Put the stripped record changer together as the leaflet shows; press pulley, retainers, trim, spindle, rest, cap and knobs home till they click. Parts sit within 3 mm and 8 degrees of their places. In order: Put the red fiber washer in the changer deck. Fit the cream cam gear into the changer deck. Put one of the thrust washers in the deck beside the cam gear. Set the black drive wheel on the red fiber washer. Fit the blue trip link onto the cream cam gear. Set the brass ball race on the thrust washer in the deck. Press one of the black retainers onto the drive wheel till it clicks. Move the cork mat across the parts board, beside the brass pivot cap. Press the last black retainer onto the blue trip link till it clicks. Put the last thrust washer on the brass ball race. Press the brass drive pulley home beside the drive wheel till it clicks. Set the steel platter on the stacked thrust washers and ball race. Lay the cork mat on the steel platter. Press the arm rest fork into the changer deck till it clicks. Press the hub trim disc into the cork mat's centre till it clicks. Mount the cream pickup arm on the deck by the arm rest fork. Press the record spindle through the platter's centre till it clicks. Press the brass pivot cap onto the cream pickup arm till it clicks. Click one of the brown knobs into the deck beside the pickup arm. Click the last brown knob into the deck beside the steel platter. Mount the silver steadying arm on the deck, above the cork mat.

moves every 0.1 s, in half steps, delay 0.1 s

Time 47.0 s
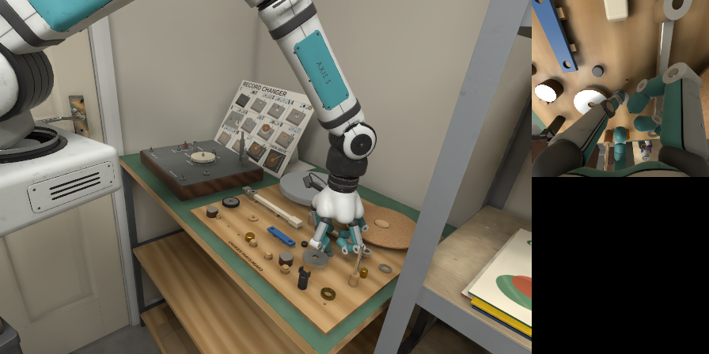C525 R539607387500600500593500463023t500495649i526492608m516522609r484522608l474492608e471469373

R499466498t500505497
R499470498t500506497
R497480500
R497490500
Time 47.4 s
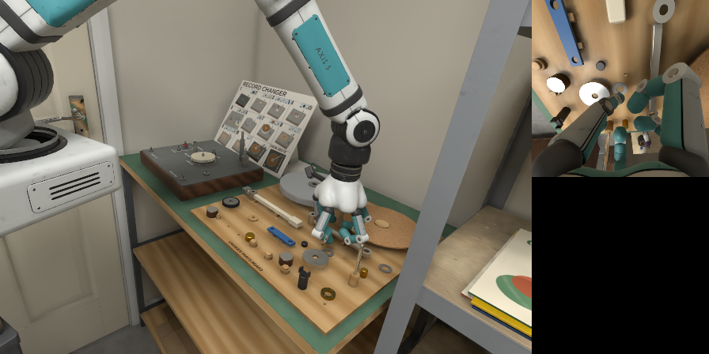C525 R540601387500600500593500463021t500499647i526492608m516522609r484522608l474492608e469466372

hold
hold
Rt500499500i500500501r500500501l500500501
Rt500487505i506498513m502503511r498503511l494498513
Rt500457510i531490533m512516531r488516531l469490533
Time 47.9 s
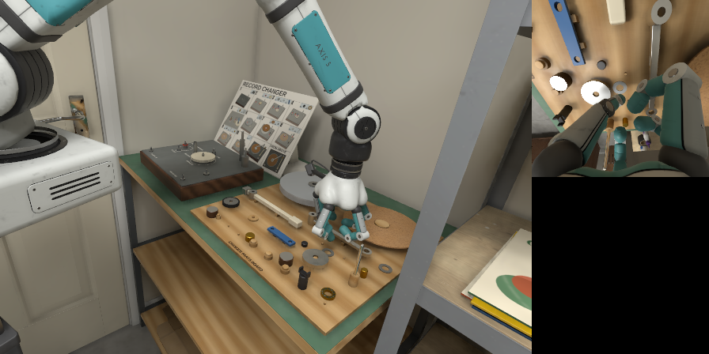C525 R540601387500600500593500463021t500499647i526492609m516522609r484522609l474492609e469466372

Rt500434506i565479530m527538537r473537537l438480532
Rt500427495i575476509m532545525r467545526l428476511
Ri557481489m523533509r476532509l444481491
Rt500475492i529491486m511515500r489515500l469490484
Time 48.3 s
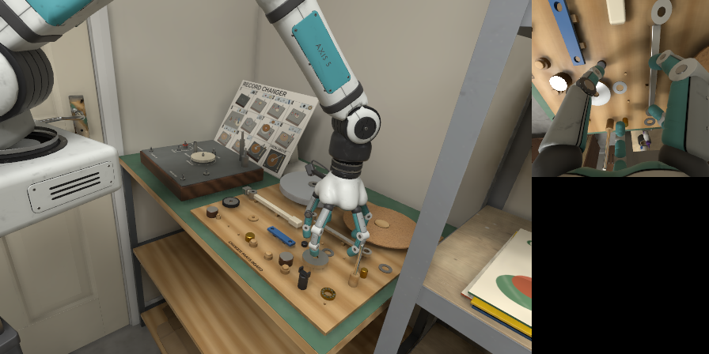C525 R540601387500600500593500463147t500418650i601467637m548566648r452566648l400468639e469466372

Rm505507498r495507498
Ri504499497m503504499
Rt500502499m500500499r500500499l497499497
R497496500t500506500m497495500r504496500
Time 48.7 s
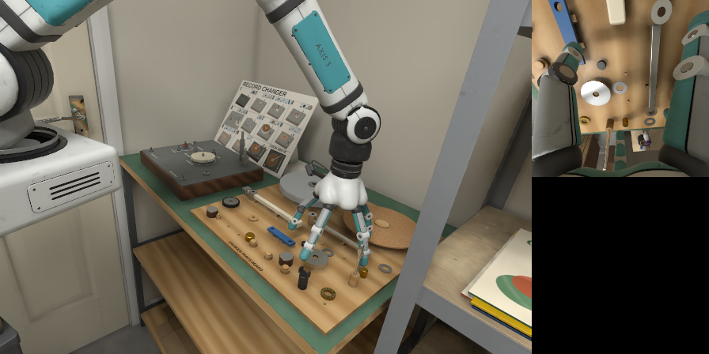C525 R540601387500600500593500463158t500411647i613464630m552572647r447572647l391465633e469466372

R497496500499502498500t500509500m495492500r506493500
R499496498t500510500m494492500r506492500
R499496498500502500500t500509500m494492500r506491500
R499496498500502500500t500507500m494492500r506491500
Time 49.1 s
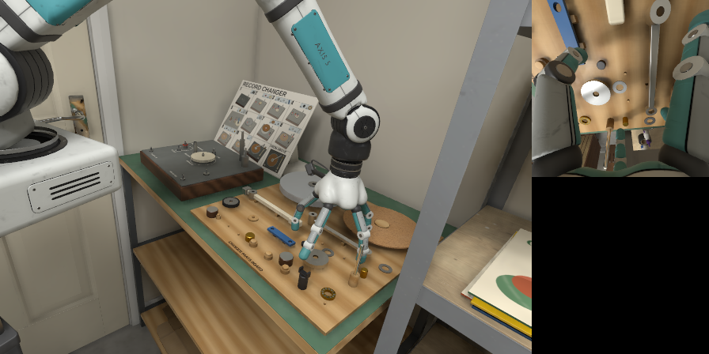C525 R540600387500600500593500462140t500422647i613464629m546563647r454563647l391465632e468466372

Rt500505500m493491500r506491500
R497498500502502499500t500505500m493491500r506491500
R497498500502504499500t500506500m493491500r507491500
R499498498t500507500m494491500r507491500
